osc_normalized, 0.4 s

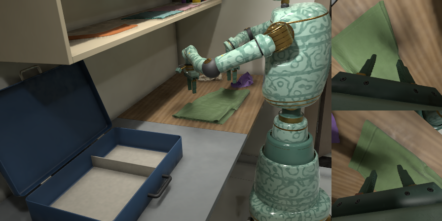R 351 -116 126, -1 0 -100, -68 73 0, 55. L 532 81 122, 0 0 -100, 69 -73 0, 55. Base. Camera -102 1703 748, 41 -82 -39, -91 -41 -9

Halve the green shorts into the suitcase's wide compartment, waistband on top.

[-0.113, 0.241, -0.072, -0.009, 0.001, -0.431, 0.00, 0.007, -0.196, -0.085, -0.003, 0.005, -0.420, 0.00, 0.000, 0.000, 0.000]
